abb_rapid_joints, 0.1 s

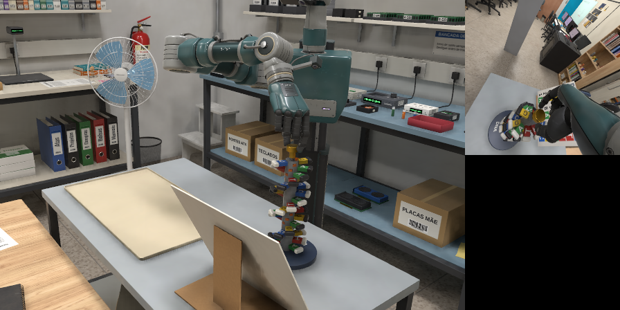R joints 106 35 -91 100 83 -66 38, 573 5 1135, 0 0 -100, 85 52 0, 18, tips 10 24 124, 20 70 125, 7 44 69, -10 42 62, -22 41 56. Torso joints 709. Base. Camera 1581 106 1457, -92 -22 -33, -24 97 2
MoveAbsJ [106.3,34.6,-90.5,99.8,82.5,-66.0,37.9], vmax, fine, tool0;
g_MoveTo 17.9;
Set_thumb [10.1,24.4,123.8];
Set_index [20.0,70.1,125.0];
Set_middle [6.6,44.5,69.1];
Set_ring [-10.1,42.1,61.8];
Set_little [-21.8,40.8,55.5];
Set_torso [709.3];
Set_base [0.0,0.0,0.0];

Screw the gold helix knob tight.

MoveAbsJ [106.3,34.6,-90.5,99.7,82.5,-66.0,37.8], vmax, fine, tool0;
g_MoveTo 7.6;
Set_thumb [-2.6,32.0,123.9];
Set_index [32.3,62.5,125.1];
Set_middle [6.6,44.4,68.3];
Set_ring [-10.2,42.0,61.1];
Set_little [-21.3,40.9,55.1];
